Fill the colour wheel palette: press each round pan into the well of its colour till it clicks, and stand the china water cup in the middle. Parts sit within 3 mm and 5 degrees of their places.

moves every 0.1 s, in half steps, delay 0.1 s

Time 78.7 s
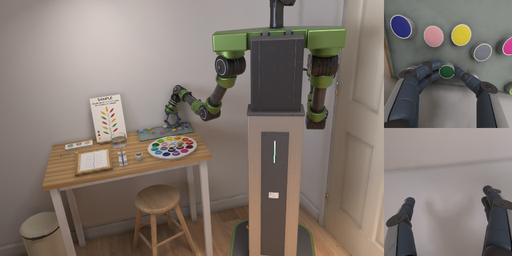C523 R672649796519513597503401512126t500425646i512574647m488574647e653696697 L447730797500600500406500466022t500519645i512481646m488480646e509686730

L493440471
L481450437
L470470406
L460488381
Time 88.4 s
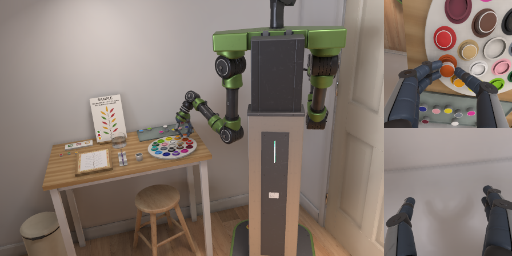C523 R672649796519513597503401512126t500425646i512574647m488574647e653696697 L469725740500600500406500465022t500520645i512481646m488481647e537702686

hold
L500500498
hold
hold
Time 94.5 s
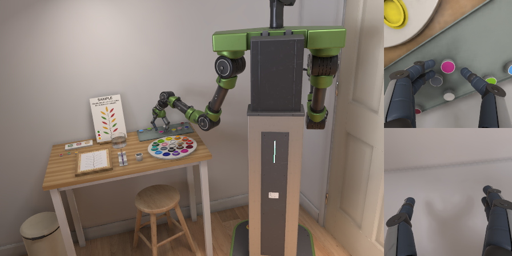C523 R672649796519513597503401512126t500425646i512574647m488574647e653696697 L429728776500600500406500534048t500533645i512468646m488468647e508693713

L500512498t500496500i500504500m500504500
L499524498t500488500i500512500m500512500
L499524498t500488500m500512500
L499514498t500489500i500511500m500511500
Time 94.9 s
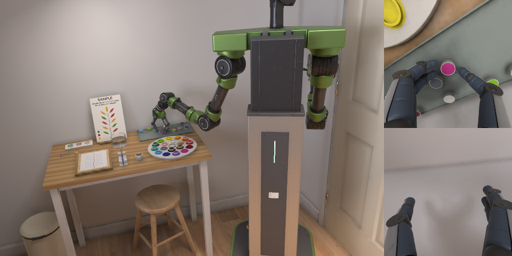C523 R672649796519513597503401512126t500425646i512574647m488574647e653696697 L429731776500600500406500534030t500524645i512477646m488477647e508693713

Lt500497499i500502499m500503499
Lt500493498i500505499m500506498
Lt500489496i500508498m500509497
Lt500488496i500509498m500510497
Lt500488496i500509497m500510497
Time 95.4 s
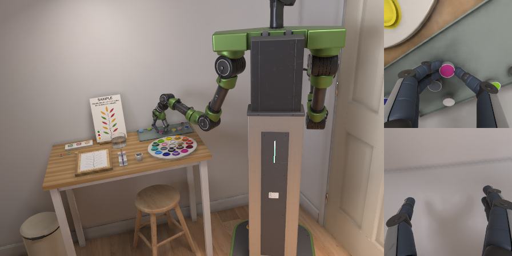C523 R672649796519513597503401512126t500425646i512574647m488574647e653696697 L429732776500600500406500534022t500520645i512481646m488481646e508693712

L501496496
L501486496m500510497
L503472497
L507450487500492500500
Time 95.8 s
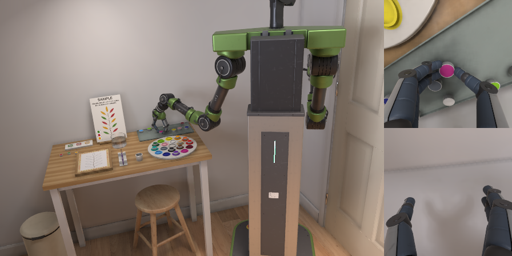C523 R672649796519513597503401512126t500425646i512574647m488574647e653696697 L429731776500600500406500534021t500519645i512481646m488481646e508693712

L515440473500482500500
L531450442500470500500
L549470413500462500500
L561486392500458500500
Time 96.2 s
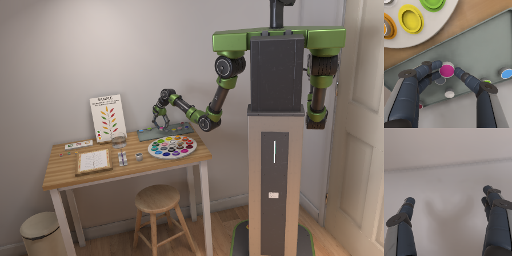C523 R672649796519513597503401512126t500425646i512574647m488574647e653696697 L433723768500600500402500521021t500519645i512481646m488481646e511695709

L565494382500454500500
L566498379498454500500
L566500379498452500500
L566500379499454498500
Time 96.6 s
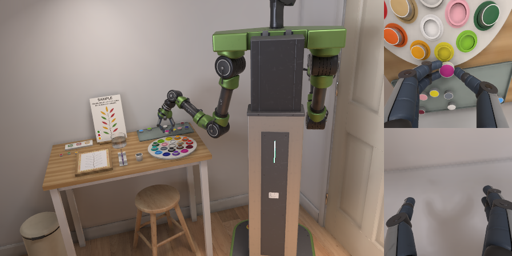C523 R672649796519513597503401512126t500425646i512574647m488574647e653696697 L444722749499600500400499494021t500519645i512481646m488481646e522700698

L566498379499454498500
L565498380498454500500
L565500380498452500500
L565500380500452500500
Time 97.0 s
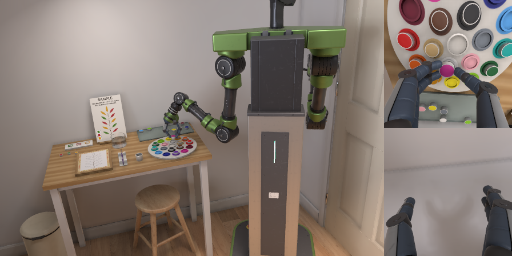C523 R672649796519512597503401512126t500425646i512574647m488574647e653696697 L455722729499600500405500468021t500519645i512481646m488481646e535702688

L565500380500454500500
L562500388498458500500
L554502400499462498500
L543508420499474498500
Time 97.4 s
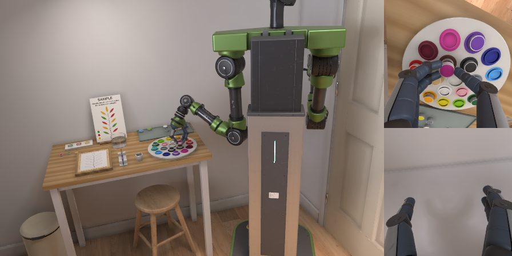C523 R672649796519512597503401512126t500425646i512574647m488574647e653696697 L465722710499600500417500445021t500519645i512481646m488481646e548702679

L531516442
L519518466
L508518484
L501512494
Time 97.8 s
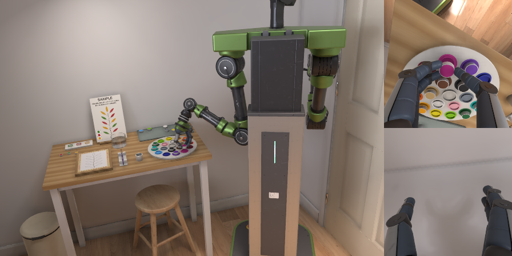C523 R672649796519513597503401512126t500425646i512574647m488574647e653696697 L470725702500600500420500440021t500519645i512481646m488481646e555700677

hold
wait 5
L498500500
hold
hold
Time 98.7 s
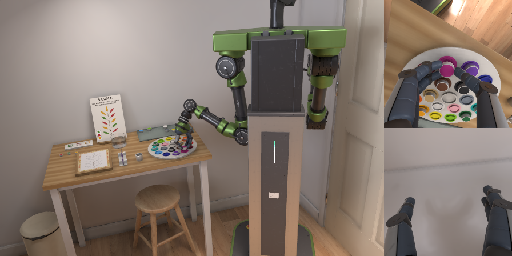C523 R672649796519513597503401512126t500425646i512574647m488574647e653696697 L469726702500600500420500440021t500519645i512481646m488481646e555700676

hold
L500508498t500492498i500507498m500508498
L500516498t500497499i500502499m500503499
L500522498t500501500i500499500m500499500
L500518498t500502500i500498500m500498500
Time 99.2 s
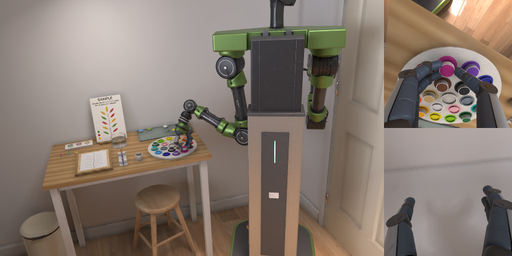C523 R672649796519513597503401512126t500425646i512574647m488574647e653696697 L469727703500600500420500440023t500520645i512480646m488480646e556700676

L500506498t500503500i500497500m500497500
L500492498502500499500i500497500m500497500
L502478500505500495500
L506472501506500493500t500502500
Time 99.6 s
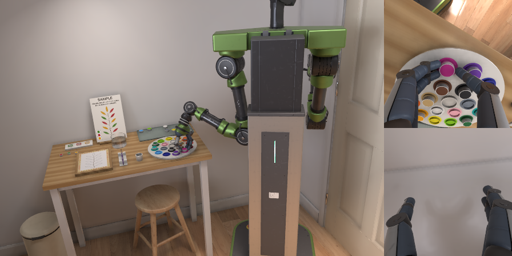C523 R672649796519513597503401512126t500425646i512574647m488574647e653696697 L469728703501600501420501440029t500523645i512477646m488477647e556700676

L518476511506500491500i500499500m500499500
L528486520506500491500
L530496520506500493500t500501500
L525506517
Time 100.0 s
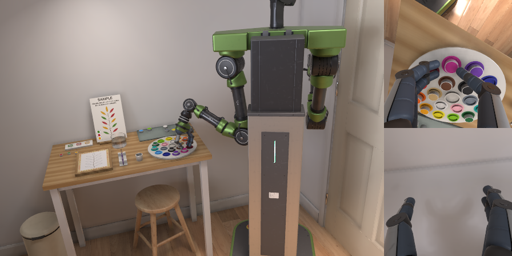C523 R672649796519513597503401512126t500425646i512574647m488574647e653696697 L473725705505600504420507440032t500525645i512476646m488476647e555700676

L515514508
L505522503
L502530500
L500540500t500501501
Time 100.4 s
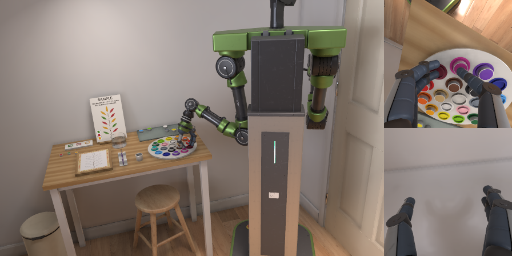C523 R672649796519512597503401512126t500425646i512574647m488574647e653696697 L475726706505600505420507440032t500525644i512476646m488476647e556700675

L502540500501500496500
Lt500503503
Lt500505504
hold
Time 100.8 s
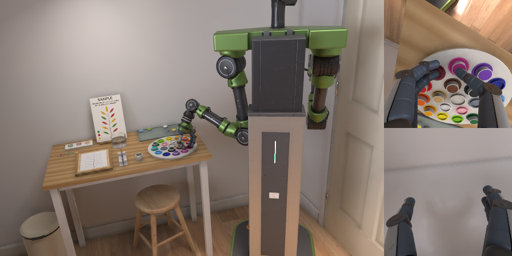C523 R673649796519512597503401512126t500425646i512574647m488574647e653696697 L474727706503600504420505440029t500522643i512476646m488476647e556700675

Lt500506505
Lt500507505
L506522501t500517505i500492500m500492500
L506500501t500519505
L499484510t500521504
